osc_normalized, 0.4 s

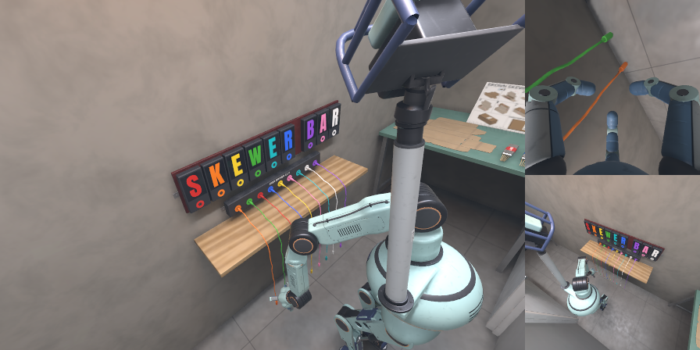R 356 278 416, 58 0 -81, -41 87 -29, 53, tips 0 -35 136, 30 17 136, -30 17 136. Base. Camera -203 681 1661, 68 -47 -56, -62 -78 -10

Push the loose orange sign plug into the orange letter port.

[-0.007, 0.003, -0.268, 0.000, 0.005, 0.001, 0.25, 0.000, 0.000, 0.000, 0.000, 0.000, 0.000, 0.000, 0.000, 0.000, 0.000, 0.000, 0.000]
